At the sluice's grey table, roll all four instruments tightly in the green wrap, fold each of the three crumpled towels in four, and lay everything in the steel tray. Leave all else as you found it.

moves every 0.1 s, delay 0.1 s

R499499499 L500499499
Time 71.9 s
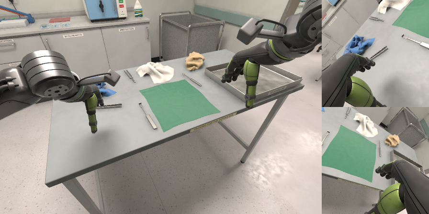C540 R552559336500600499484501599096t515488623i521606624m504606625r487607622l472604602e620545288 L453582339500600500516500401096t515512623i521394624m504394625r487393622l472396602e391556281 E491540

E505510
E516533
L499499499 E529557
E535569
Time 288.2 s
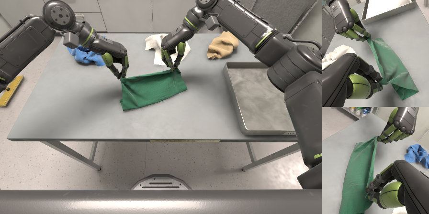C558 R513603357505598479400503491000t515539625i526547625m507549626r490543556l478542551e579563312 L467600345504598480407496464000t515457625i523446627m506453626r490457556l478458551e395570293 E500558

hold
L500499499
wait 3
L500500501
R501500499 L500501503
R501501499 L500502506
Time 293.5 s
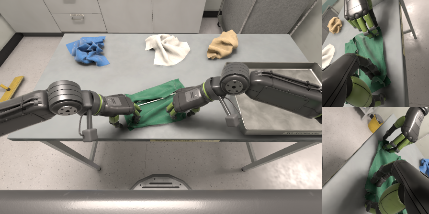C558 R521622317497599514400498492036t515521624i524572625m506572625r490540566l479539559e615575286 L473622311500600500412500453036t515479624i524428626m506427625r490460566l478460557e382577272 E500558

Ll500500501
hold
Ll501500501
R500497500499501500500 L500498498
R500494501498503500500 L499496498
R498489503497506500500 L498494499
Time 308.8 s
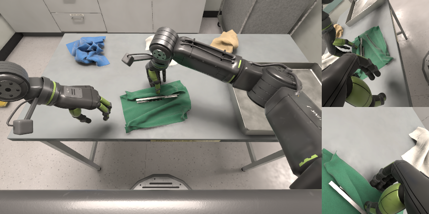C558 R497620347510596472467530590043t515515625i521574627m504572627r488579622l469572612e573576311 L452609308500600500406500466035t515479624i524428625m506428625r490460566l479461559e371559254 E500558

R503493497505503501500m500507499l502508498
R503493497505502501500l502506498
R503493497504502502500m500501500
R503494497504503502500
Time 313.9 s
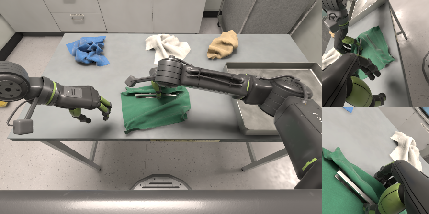C558 R498624346500600500478500597043t516515624i521571625m503574625r487572621l473569609e580581307 L452609308500600500406500466035t515479624i524428625m506428625r490460566l479461559e371559254 E500558

L503499504
L504499510500499500500
L507499518500498500500
L511500526500497500500e509512525
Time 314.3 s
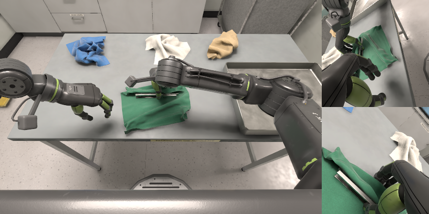C558 R498624346500600500478500597043t516515624i521571625m503574625r487572621l473569609e580581307 L453609311500600500406500465035t515479624i524428625m506428625r490460566l479461559e372561257 E500558

L513500533500497500500
L514501537501497500500
L516501538501497500500
L516502537500497501500
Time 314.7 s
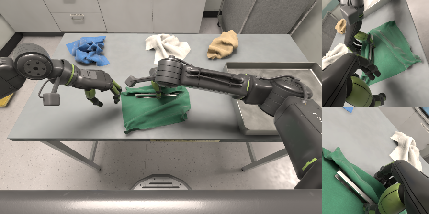C558 R498623346500600500478500597043t516515624i521571625m503574625r487572621l473569609e580581307 L458610326501600500408500461035t515479624i524428625m506428625r490460566l479461559e378567269 E500558

L517504536
L518506534501498500500
L517508529
L514511522
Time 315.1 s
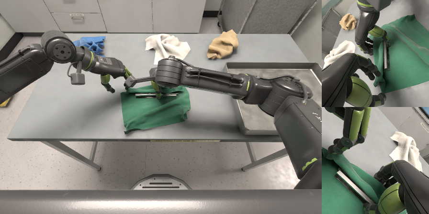C558 R498623345500600500478500597043t516515624i521571625m503574625r487572621l473569609e580581307 L466612342500600499409500458035t515479624i524428625m506428625r490460566l479461559e387573283 E500558

L510512514
L507512508
L504512503
L502511500
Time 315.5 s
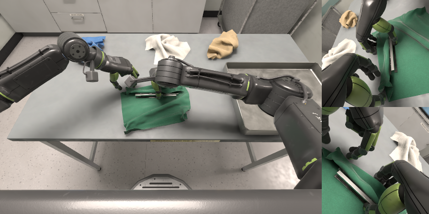C558 R498623345500600500478500597043t516515624i521571625m503574625r487572621l473569609e580581307 L469618348500600500409500458035t515479624i524428625m506428625r490460566l479461559e393576288 E500558

L501507499
L501503499
Li500499500
L501501498i500498500
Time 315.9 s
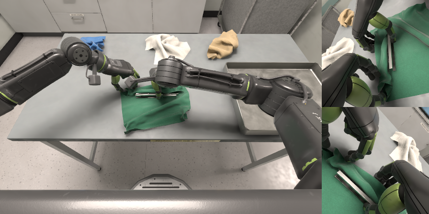C558 R498623345500600500478500597043t516515624i521571625m503575626r487572621l473569609e580581307 L469621348500600500409500458034t515479624i524430625m506428625r490460566l479461559e394578288 E500558

Li500497500
hold
Lt500495500i500502501m500505500
hold
Lt500495500i500503501m500505500
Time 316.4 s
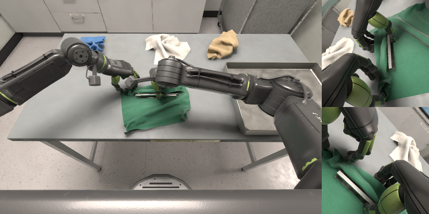C558 R498623345500600500478500597043t516515624i521571625m503574626r487572621l473569609e580581307 L469621348500600500409500458033t515478624i523431625m506429625r490460566l479461559e393578288 E500558

Lt500496500i500505500m500505500
Lt500496500i500506500m500505500
Lt500496500i500506500m500505500
Lt500496500i500506500m500505500
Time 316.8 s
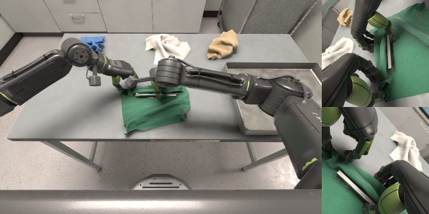C558 R498623345500600500478500597043t516515624i521571625m503574626r487572621l473569609e580581307 L469622348500600500409500458020t515472624i523436626m506436625r490460566l479461559e394578288 E500558

Lt500496500i500506500m500505500
Lt500496500i500506500m500505500
Lt500496500i500506500m500505500
Lt500496500i500506500m500505500
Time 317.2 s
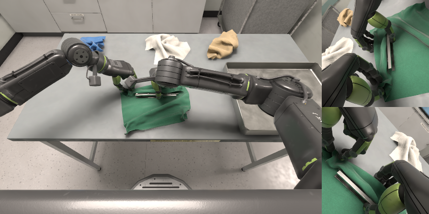C558 R498623345500600500478500597043t516515624i521571625m503574626r487572621l473569609e580581307 L469621348500600500409500458010t515468624i523443626m506441626r490460566l479461559e394578288 E500558

Lt500496500i500507499m500506500
Lt500495500i500507498m500506500
Lt499495500m500506500
Lt500494500m500505500
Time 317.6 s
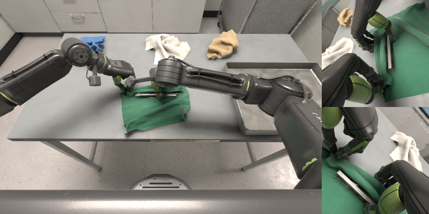C558 R498623345500600500478500597043t516515624i521571625m503574626r487572621l473569609e580581307 L469621348500600500409500458000t515463625i524450626m506449626r490460566l479461559e394578288 E500558

Lt500493499
Lt501491499
Lt501492497m500504497
Lt502484494i497506498m499508495r500500497l500499498
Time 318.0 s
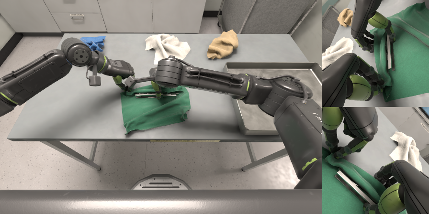C558 R498623345500600500478500597043t516515624i521571625m503574626r487572621l473569609e580581307 L469621348500600500409500458000t514461626i525451625m506451627r490460566l479461559e394578288 E500558

Lt503477490i496511496m498512493l501500497
Lt503475489i496512495r500500497l501500497
Lt503476490r500500497l501499498
Lr500500497l501500498
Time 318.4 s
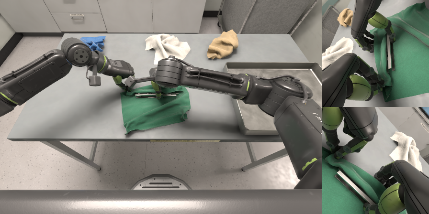C558 R498623345500600500478500597043t516515624i521571625m503574626r487572621l473569609e580581307 L469621348500600500409500458000t515459625i526451625m507454625r490460563l479461556e394578288 E500558

Lr500500497l500500498
Lr500500497l500500498
Ll500500498
Lr500499497l500499498
Ll500499498
hold
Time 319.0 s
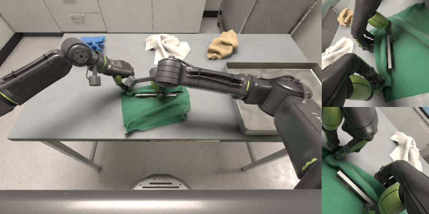C558 R498623345500600500478500597043t516515624i521571625m503574626r487572621l473569609e580581307 L469621348500600500409500458000t516458625i526451625m507454625r490460559l479460553e394578288 E500558

Lr500499499l500499499
hold
Lr500499499l500499499
Lr499499499
hold
Lr499498499
hold
L501497499
L501496498
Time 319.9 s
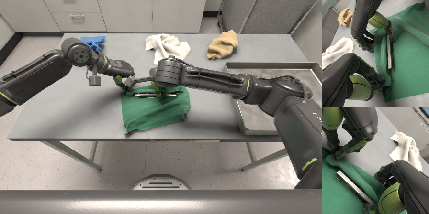C558 R498623345500600500478500597043t516515624i521571625m503574626r487572621l473569609e580581307 L469621348500600500409500458000t516458625i526451625m507454625r489457556l478458551e394578288 E500558

L500493497
L500491495
L500489494
L500489493e495492499
